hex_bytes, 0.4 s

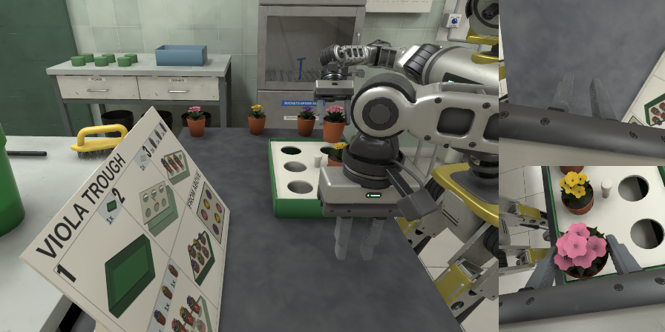R 256 332 903, 0 77 -64, -100 1 2, 67. L 149 315 340, 0 100 0, -100 0 0, 25. Base. Camera 466, 0 47 88, 100 -1 0

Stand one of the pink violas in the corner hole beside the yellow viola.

88B8388A78697F475B69B800800800800800800C57800800800
